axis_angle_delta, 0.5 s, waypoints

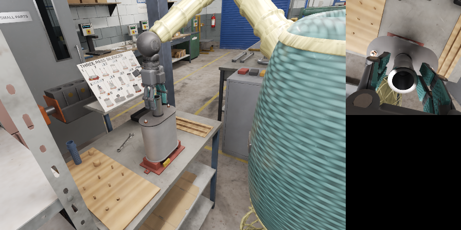R 562 -213 300, 0 0 -100, -26 -97 0, 64. Base. Camera 240 414 627, 32 -81 -49, -94 -33 -7

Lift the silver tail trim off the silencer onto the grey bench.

position: -0.1 0.0 -0.1; rotation: -0.24 0.54 0.81 0.7; gripper: 3.3
base: 0.0 0.0 -0.1
